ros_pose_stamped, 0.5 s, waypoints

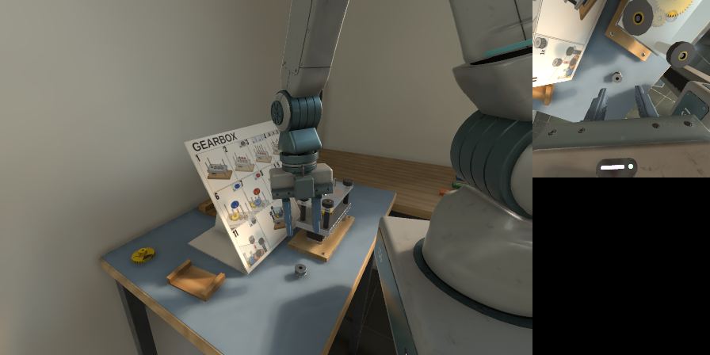R 311 -101 958, -10 7 -99, -95 -30 7, 42. Base. Camera 273 321 1231, 24 -90 -37, -97 -25 -1
pose: {position: {x: 0.3108, y: -0.1014, z: 0.9577}, orientation: {x: 0.805, y: -0.590, z: -0.060, w: 0.002}}
gripper: {position: 0.0421}
base: {forward: 0.0000, left: 0.0000, turn_left: 0.000}

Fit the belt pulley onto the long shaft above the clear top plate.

pose: {position: {x: 0.3077, y: -0.0857, z: 0.8998}, orientation: {x: 0.951, y: -0.297, z: -0.085, w: -0.024}}
base: {forward: -0.0001, left: 0.0000, turn_left: 0.001}
